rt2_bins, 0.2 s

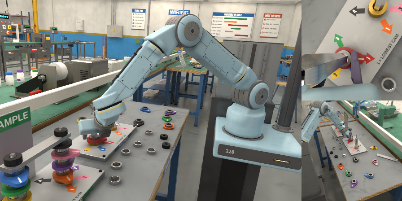R 359 -514 51, -48 -43 -76, -68 73 1, 46. Camera 1038 -144 404, -93 -26 -27, -28 96 6

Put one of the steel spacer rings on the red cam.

0 138 139 142 128 128 123 91
